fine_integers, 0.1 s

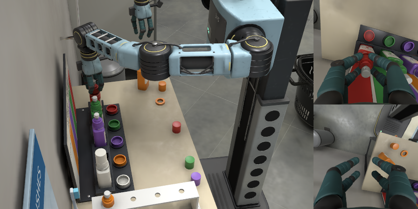R 337 -294 999, 0 0 -100, -32 95 0, 28, tips 19 -22 131, 19 22 131, -19 22 131, -19 -22 131. L 544 -32 938, -1 1 -100, -30 95 1, 10, tips 19 13 131, 19 -13 131, -19 -14 131, -19 14 131. Base. Camera 460 1059 1789, -10 -75 -66, -99 13 0
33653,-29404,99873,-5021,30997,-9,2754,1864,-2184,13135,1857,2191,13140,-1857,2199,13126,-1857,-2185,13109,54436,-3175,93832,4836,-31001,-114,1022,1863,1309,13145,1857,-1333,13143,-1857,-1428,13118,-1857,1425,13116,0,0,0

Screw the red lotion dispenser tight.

33650,-29418,99870,-5020,30995,-9,2757,1864,-2179,13139,1857,2155,13157,-1857,2243,13135,-1857,-2248,13153,54399,-3167,93758,-879,-31365,-140,0,1864,959,12945,1857,-734,12890,-1857,-876,12868,-1857,792,12865,3,-4,1
